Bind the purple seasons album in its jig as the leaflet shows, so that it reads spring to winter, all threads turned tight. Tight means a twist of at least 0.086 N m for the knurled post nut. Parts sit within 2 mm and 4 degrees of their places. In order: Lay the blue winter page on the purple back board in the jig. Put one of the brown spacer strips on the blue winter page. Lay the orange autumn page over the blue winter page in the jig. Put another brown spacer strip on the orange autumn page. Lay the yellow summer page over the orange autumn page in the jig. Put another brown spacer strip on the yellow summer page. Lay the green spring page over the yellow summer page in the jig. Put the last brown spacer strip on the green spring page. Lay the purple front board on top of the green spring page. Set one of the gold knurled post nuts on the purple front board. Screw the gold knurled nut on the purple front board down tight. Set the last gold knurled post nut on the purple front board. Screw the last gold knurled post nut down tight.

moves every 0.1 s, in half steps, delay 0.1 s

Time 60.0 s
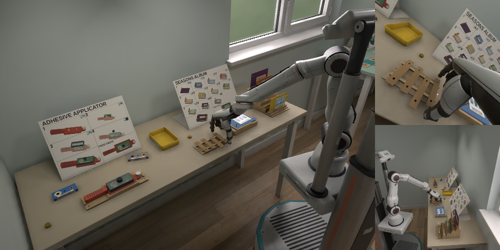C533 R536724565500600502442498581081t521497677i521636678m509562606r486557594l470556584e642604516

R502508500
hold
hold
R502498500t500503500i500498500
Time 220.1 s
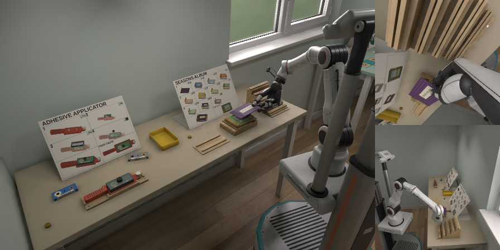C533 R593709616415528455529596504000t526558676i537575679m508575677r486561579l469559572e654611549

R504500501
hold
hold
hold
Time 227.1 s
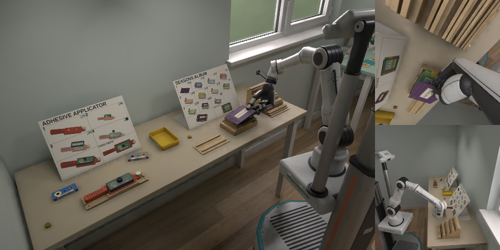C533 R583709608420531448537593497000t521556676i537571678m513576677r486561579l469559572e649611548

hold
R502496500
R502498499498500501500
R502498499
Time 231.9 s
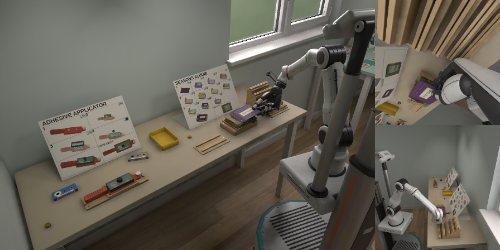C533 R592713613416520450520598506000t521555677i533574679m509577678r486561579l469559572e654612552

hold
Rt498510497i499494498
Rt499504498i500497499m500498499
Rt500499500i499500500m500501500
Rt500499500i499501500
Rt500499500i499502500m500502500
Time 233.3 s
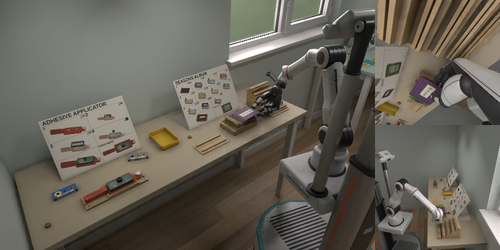C533 R592713613416522450521598506017t521547677i534586678m509585678r486557590l469556581e654612551

R513502507509500490500r500500503l501500502
R517502508509500488500l501500502
R517498508507500489500r500500502l500500502
R518496510506500491500
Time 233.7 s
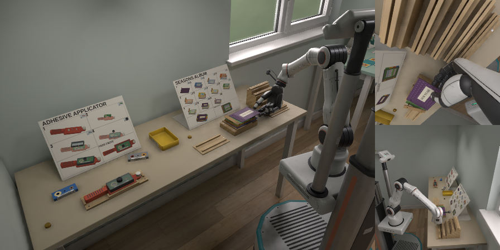C533 R595714615418531452529595512017t521547677i534585678m509586678r486557593l470556584e654611549

R518492510506500493500
R518486510505500495500
R515474508505500495500
R507458504506498493500t500499500i500501500m500501500
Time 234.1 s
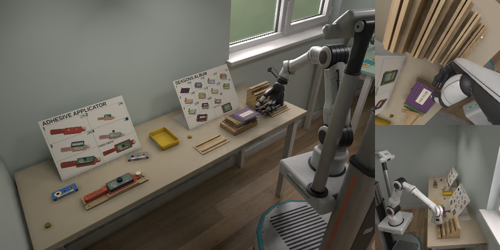C533 R599711618419536454533593515017t521547677i534585678m509586678r486557594l469556584e655609547

R502444499511494488500t500494500i500507500m500506500
R497438495518486486500t500488500i500512500m500512500
R494434492522482487500t500485500i500515500m500515500
R492434490524478485500
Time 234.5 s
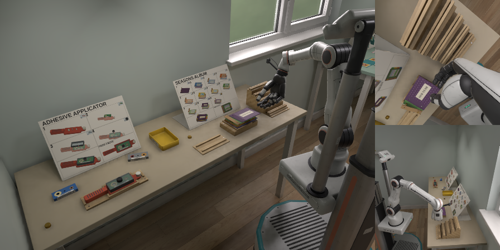C533 R599699617427550453540587529039t521537677i534597678m509597678r486557594l469556584e655606537

R492440490524478485500
R492448490521482489500
R496464493514488493500
R499484498505494497500
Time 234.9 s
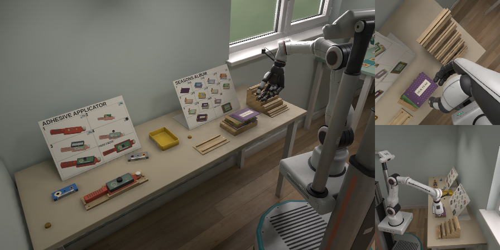C533 R598689616439563453543577548050t521531677i534602678m509602678r486557594l469556584e655604529

hold
hold
hold
hold
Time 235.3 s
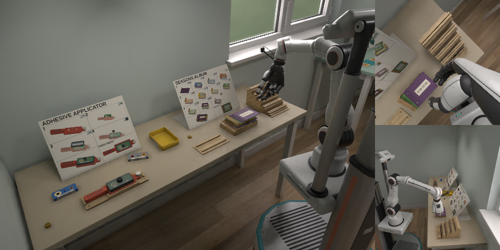C533 R598689616439563452542577548050t521531677i534602678m509602678r486557594l469556584e655604529

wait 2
Rt500498500i499502501m500499499
Rt500489502i498514503m499486492
Rt500473502i494525502m498465467
Rt501466500i491536499m499465447
Rt500466497i494529497m498480447
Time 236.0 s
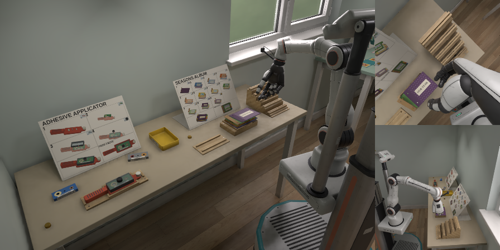C533 R598689616439563452542577548065t521512679i532621681m510575655r486557594l469556584e655604529

Rt500478496i495521495m500492467
Ri497508497m501498488
Ri496504498m501499491
hold
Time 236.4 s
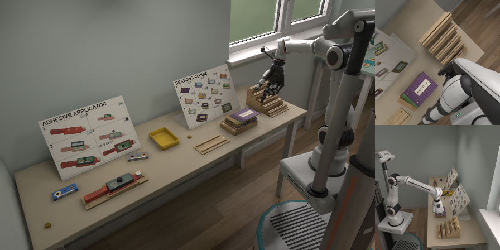C533 R598689616439563452543577548097t521485675i525643678m508562612r486557594l469556584e655604529

R500498498t501507502i498500500
R493498494505494497500t500509501i499496500
R484496488510488494500t500508501
R471496483514482493500t500502501i500501500
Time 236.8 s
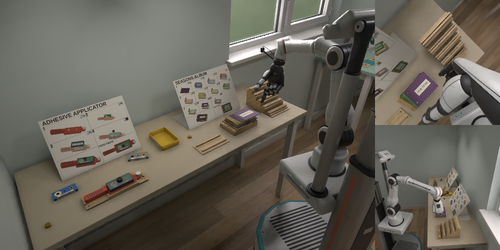C533 R597689615442565452542575551087t521492677i522639679m509562606r486557594l469556584e655604528

R464494479518476492500t500505501i500500499m500500498r500500498l501500499
R462494479521472491500t500501500i500504498m500499500r500499500l501500500
R460494476521472489500t500503500m500500499r500500499
R460496476521472491500t500504501i500502500m500500497r500501497l500500498
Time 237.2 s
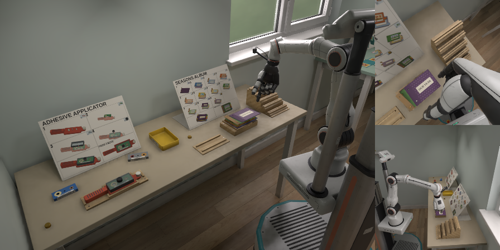C533 R590689611456576452536564568081t521495677i522633680m509562605r486557593l470556584e654603524

R460496476520474493500t500509501i500498500m500500495r500500496l501500496
R462498477520472493500m500500495r500500496l501501496
R462500477520472493500m500500496r500500496l501501496
R464504477520472494500t500490498i500508497m500500504r500500503l500499503
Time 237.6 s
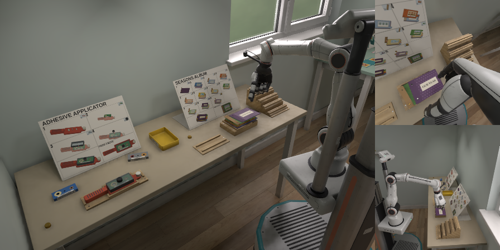C533 R582689607472585456523550583072t521504678i522631681m509562599r486557589l470556580e654602520

R465510475519472496500m500500507r500500503l500499502
R464512477521470497500
R466512478521470497500r500500503l500500503
R468512478519472498500t500499500
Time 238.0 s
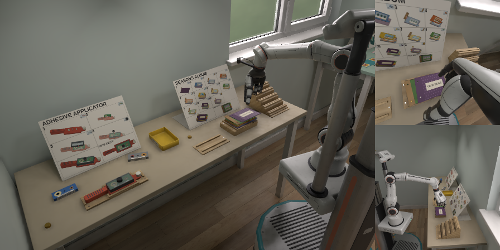C533 R574692602485593465505536593086t521494676i522639678m509562605r486557591l470556582e655602516

R469514476519472498500
R468512478518470500500
R469512476518470500500
R469514476518470500500
